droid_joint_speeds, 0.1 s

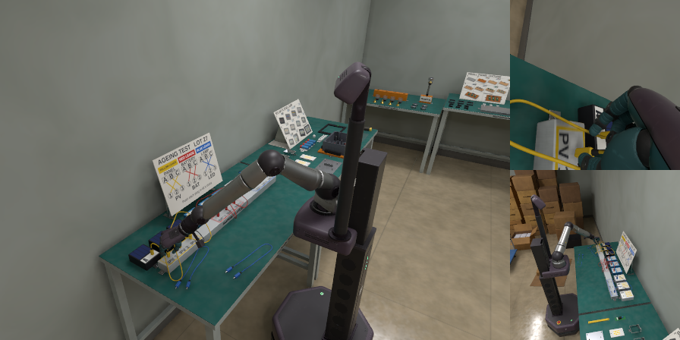R joints -62 57 -20 75 15 4 -23, 540 505 83, 36 -12 -92, 50 86 9, 12, tips 15 28 124, 15 66 126, 7 43 74, -10 41 65, -22 40 59. Torso joints 687. Base. Camera -325 1212 1040, 47 -75 -47, -85 -53 0

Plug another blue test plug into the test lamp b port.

[-0.19, -0.33, -0.19, 0.05, -0.04, 0.33, 0.07, 0.87, 0.000, 0.000, 0.000, 0.000, 0.000, 0.000, 0.000, 0.000, 0.000, 0.000, 0.000, 0.000, 0.009, -0.011, 0.007, 0.000, 0.000, 0.000, 0.00]
